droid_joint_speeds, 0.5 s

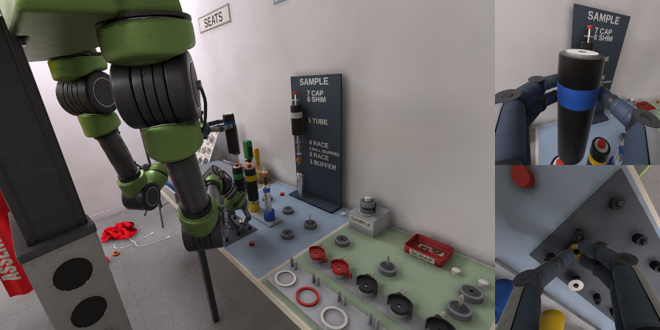R joints -50 14 83 -40 -98 -91, 437 87 25, 0 0 -100, -71 70 0, 4, tips 0 -12 146, 12 9 147, -12 9 147. L joints 29 7 118 95 -97 35, 581 237 400, 87 -50 0, -50 -87 0, 42, tips 0 30 145, 12 -29 145, -12 -29 146. Torso joints 642. Base. Camera -128 -654 624, 62 71 -34, 72 -69 -12

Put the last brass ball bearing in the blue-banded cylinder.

[0.00, 0.00, 0.14, -0.02, -0.10, -0.09, 1.00, 0.000, -0.007, 0.002, 0.000, 0.004, 0.002, 0.000, 0.004, 0.002, 0.00, 0.00, 0.00, 0.00, 0.00, 0.00, 0.79, 0.000, 0.000, 0.000, 0.000, 0.000, 0.000, 0.000, 0.000, 0.000, 0.000, 0.000, 0.000, 0.000]
